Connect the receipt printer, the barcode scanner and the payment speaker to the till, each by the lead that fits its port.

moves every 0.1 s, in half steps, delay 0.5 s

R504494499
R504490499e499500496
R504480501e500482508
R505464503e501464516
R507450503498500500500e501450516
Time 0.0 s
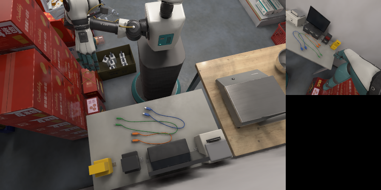C568 R441653358500600500514500401096t515488623i521606624m504606625r487607622l472604602e401661426

R506442501e513414550
R506436499e525390570
R506442501e515416542
R506448499e502448510
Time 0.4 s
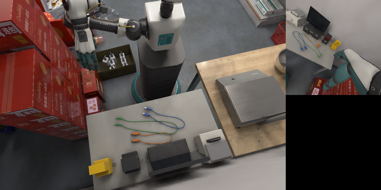C568 R440650358500600500514500401096t515488623i521606624m504606625r487607622l472604602e401658428

R505454495e496460499
R503454493e498454502
R505456497e496458499
R505454497e496458499
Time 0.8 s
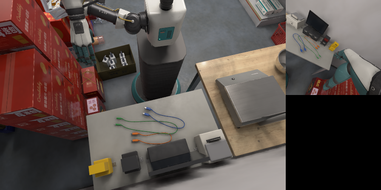C568 R440639359500600500514500401096t515488623i521606624m504606625r487607622l472604602e405637440

R505452497e495458497
R505454497e492462493
R505454497e492462493
R505456495e492464491
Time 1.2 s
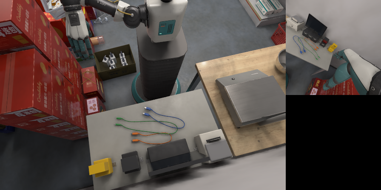C568 R440630359500600499514499401096t515488623i521606624m504606625r487607622l472604602e406627442

R505456495e492464491
R505456495e494464491
R505462497e486478481
R505472497502500500500e473510459
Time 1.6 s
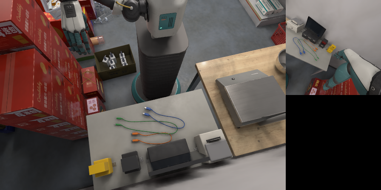C568 R441622359500600499514499401096t515488623i521606624m504606625r487607622l472604602e406616443

Re478520462
hold
hold
hold
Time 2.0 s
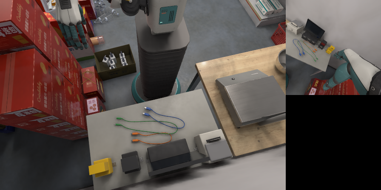C568 R440614358500600499514499401096t515488623i521606624m504606625r487607622l472604602e406609444

hold
hold
Ri499500500m500495500r500499500
Ri497500500m500471496r500482501l500495503
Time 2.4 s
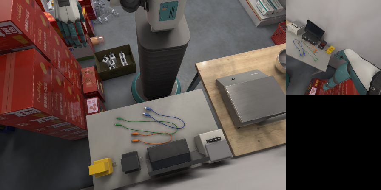C568 R441613358501600500514500401096t515488623i521606624m504606625r487607622l472604602e403610439

Ri496500500m501447477r501452490l503467506
Ri495500500m502449460r502439461l507440489
Rm502471457r502459450l507445459
Rm501491473r501485463l502473455
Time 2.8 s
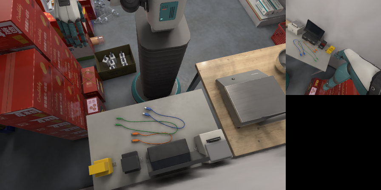C568 R441613359500600500514500401096t515488623i521606624m504605625r487606622l472604602e403609439

Rm500499490r501498482l501496474
Rm500499497l500501490
Rr500500496
Rr500500498 B500500501
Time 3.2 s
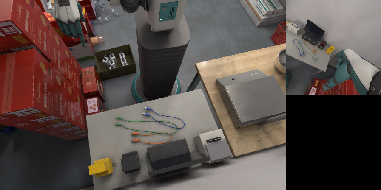C568 R441612358501600500514500401072t515488623i515605624m506545586r489542585l478542589e403609440

B500498506
B499496515
R503494495 B498494524
B497492531
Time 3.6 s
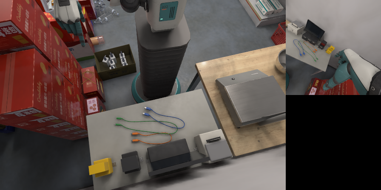C568 R441612359501600500514500401072t515488623i515605624m506543575r490540567l478539561e403609440

B497490538
B497488546
B497487554
B497485560
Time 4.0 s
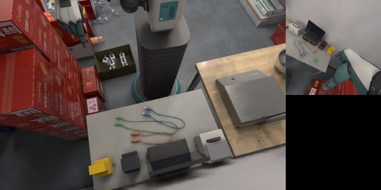C568 R443612355501600500518500402072t515488623i515605624m506543575r490540566l478539560e402609435

B496483565
B496482570
B495481574
B495480579
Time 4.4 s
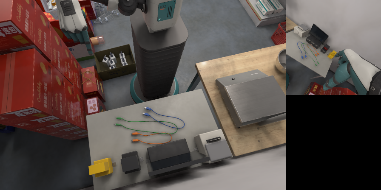C568 R449612346501600500531500405072t515488623i515605624m506543575r490540566l478539560e398609420

B495479582
B496479583
B496479585
B495479585
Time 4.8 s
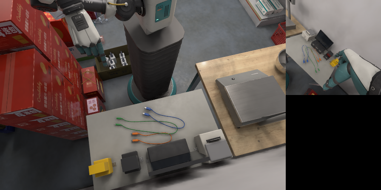C568 R461612333501600500549500413072t515488623i515605624m506543575r490540566l478539560e397609395

B495478585
B495478584
B496479582
B495480580
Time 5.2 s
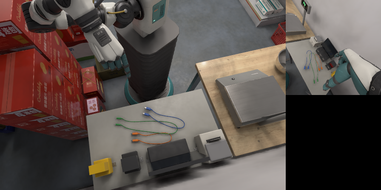C568 R477612322500600500567500425072t515488623i515605624m506543575r490540566l478539560e400609373

B495481576
B496482572
B496483567
B496484561
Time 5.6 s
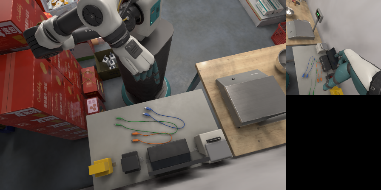C568 R501612313500600500585500447072t515488623i515605624m506543575r490540566l478539560e415609338

B497486555
B497488548
B497490541
B498492534
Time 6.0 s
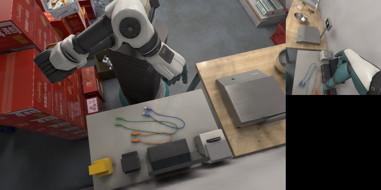C568 R520612312500600500594500466072t515488623i515605624m506543575r490540566l478539560e431608317

B499494525
B499496517
B499498509
hold
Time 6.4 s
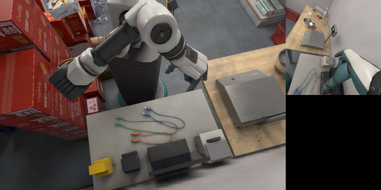C568 R532612312500600501598500479072t515488623i515605624m506543575r490540566l478539560e441608307

hold
hold
hold
hold
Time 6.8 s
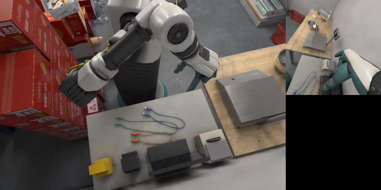C568 R539612314500600501599500486072t515488623i515605624m506543575r490540566l478539560e450608301

hold
hold
hold
R505498505500498502500
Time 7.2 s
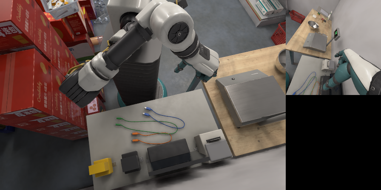C568 R538612314500600501599500486072t515488623i515605624m506543575r490540566l478539560e450609301

R509506504499496504500
R515516503500492508500
R523528501501486514500
R526540498502480518500
R527552500502476520500
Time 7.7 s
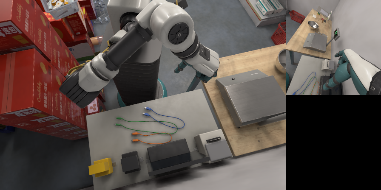C568 R539612314500600501599500486072t515488623i515605624m506543575r490540566l478539560e450609301

R529562500503472522500
R529574500503468526500
R525584501508464527500
R521592504510462529500e547526482
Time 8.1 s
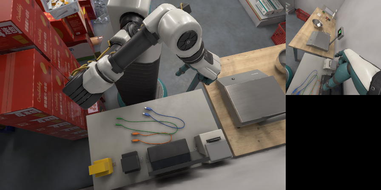C568 R541619313491600501599509495072t515488623i515605624m506543575r490540566l478539560e454609299

R517600503514460528500e541514489
R507602505514462528500e535520491
R500608508520460526500e540548485
R491608508521462524500e534548487
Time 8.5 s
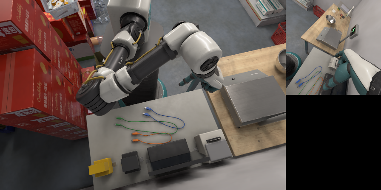C568 R545635313473596500595526518072t515488623i515605624m506543575r490540566l478539560e465616294

R486610509523464522500e527552492
R476606511525466519500
R470596513526470517500
R465592516526474515500
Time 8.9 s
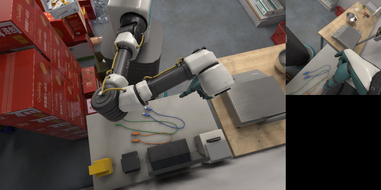C568 R546654313456590501581539544072t515488623i515605624m506543575r490540566l478539560e470619292

R463582516525478513500
R462572514523480511500
R466558513520484508500
R470546513518488506500
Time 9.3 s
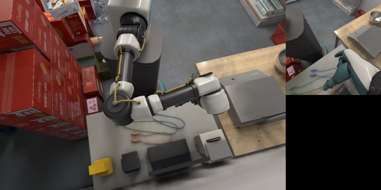C568 R541677314442582503560540569072t515488623i515605624m506543575r490540566l478539560e476629290

R476534511513492505500
R483524508509496502500
R491512504504498501500
hold
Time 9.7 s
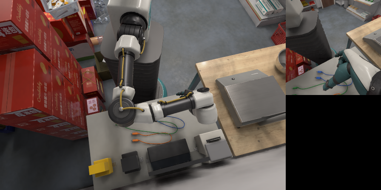C568 R532695317433574508543529585072t515488623i515605624m506543575r490540566l478539560e477641290

hold
hold
hold
R501496504
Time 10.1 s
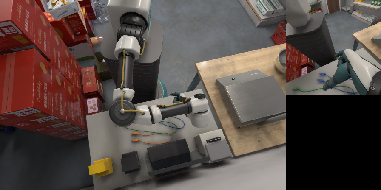C568 R528701319431572511539524589072t515488623i515605624m506543575r490540566l478539560e477643290

R501494506
hold
hold
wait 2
R489524504505494497500t500511502i500483502
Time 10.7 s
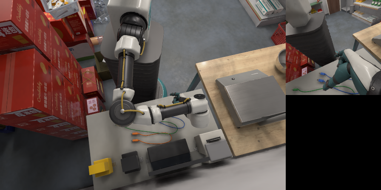C568 R528701319431572511539524589072t515488623i515605624m506543575r490540566l478539560e477643290

R475554507513488495500
R465578509519484492500t500513501i500486501
R461588508520486490500t500510500i500490500
R460586506518490490500t500509499i500490499
R466576505514494491500t500509499i500490499
R472560504511498494500t500510500i500488500
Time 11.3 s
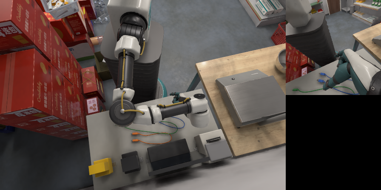C568 R526704320432572511537521591060t515494625i515595626m506543575r490540566l478539560e476646290

R480546502507500496500t500511500i500489500
R486534503t500510500i500496500
R491526504502500500500t500510500i500496500
R493518504t500502499i501494499
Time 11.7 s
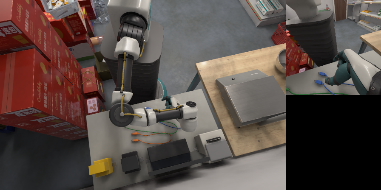C568 R518722321435575516530506595039t515507625i515580625m506543575r490540566l478539560e471658293

R495514503t501518496i503477494m500500498r500501498l501501498
R497510503t500505499i500496499m500501500r500501500l501501499
R497506505t501521494i502484494m500501498r500500498l500501498
Rt499494502i498512503m500500501r500500501l500500501
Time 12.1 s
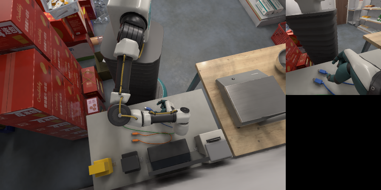C568 R514732321437575519529500596022t515520624i515570625m506543574r490540566l478539560e468666296

hold
hold
R488510503
R476524503
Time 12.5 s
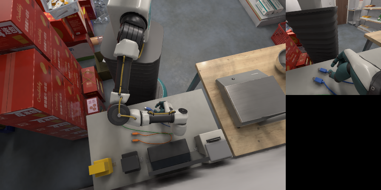C568 R513735322437575520530500596002t516532622i517555622m506543573r490541565l479539559e467668297

R470530504
R473528506
R477524507
R481520508
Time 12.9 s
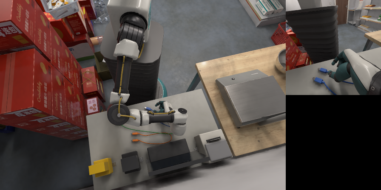C568 R513736322437575519530500596013t515527624i515566625m506543574r490540566l479539560e467668298

R487512507
R493508504
R497502503
hold
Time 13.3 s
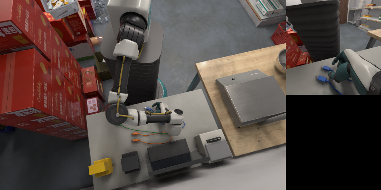C568 R507742322437575519530500596014t515526624i515567625m506543574r490540566l479539560e464669299

Rt499505500i500497500
hold
Rt499505500i500496500
Rt499505500i500496500
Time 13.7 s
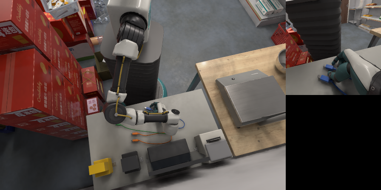C568 R504745323437575519529500596014t516526624i515567625m506543574r490540566l479539560e463671300

Rt498505500i500496500
Rt498505500i500495500
R500502500t498505500i500495500
Rt498506500i500495500
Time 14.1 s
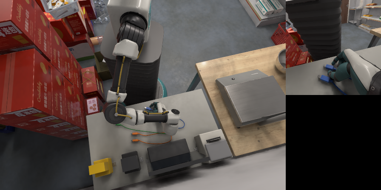C568 R504745323437575519529500596010t517529625i515565625m506543574r490540566l479539560e463670300

Rt498504499i500496499
Rt499509497i501491497m500500498r500500498l500500498
Rt499514494i502486494m500500497r500500497
Rt499515494i502485494m500500497r500500497l501500497
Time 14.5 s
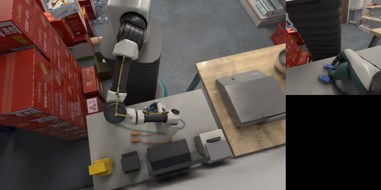C568 R504745323437575520529500596004t517534625i516561626m506543574r490540566l479539560e463670300

R500494500t499516495i502485495m500500497r500500497
R504484499m500500497r500500497l501501498
R508470500t500513496i502487496m500500497r500500497l500500498
R513458501t500508497i501491497m500500497r500500497l500500498
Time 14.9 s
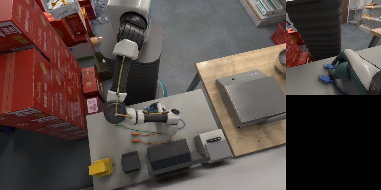C568 R504745323437575520529500596001t517535625i516560626m506543573r490540565l479539559e463671300

R512456499t500507498i501493498m500500497l500500498
R512458499m500500497r500501498l500501498
R508468500m500501498
R504482501t501508498r499501499
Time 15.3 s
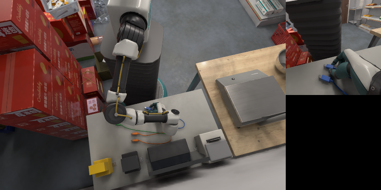C568 R504744323437575519530500596001t516536625i516560626m506544569r490540561l479540556e464667298

hold
hold
R514498499494490491500t501510497i502491497r500501500
R528498498488480482500t501512496i502489496m500500499r500501499l500501499
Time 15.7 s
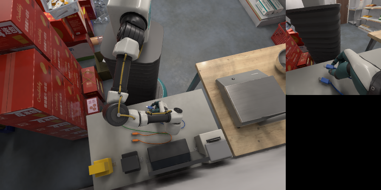C568 R506736322437575519529500596002t516535625i516560626m506544566r490540559l479540553e467657294

R536498498483474477500i502488496m500500498
R536498498482474475500t501512496r500501498
R536496498482474475500l500500499
R536498498482474475500
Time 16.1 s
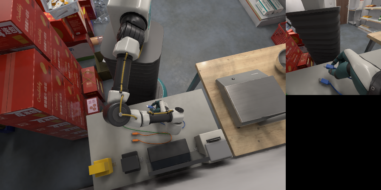C568 R507734322437576519529500596002t516535625i516560626m506545565r490541558l478541553e468655293

R536498498482474475500
R536498498482476475500
R536498496482476475500
R536498496482476475500
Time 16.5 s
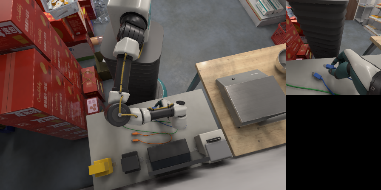C568 R515735321449586499512508599001t516536625i516560625m507545563r490542556l478542552e469658294

R536498496482476475500
R536498498482476475500
R536498498482476475500
R536496496482476475500
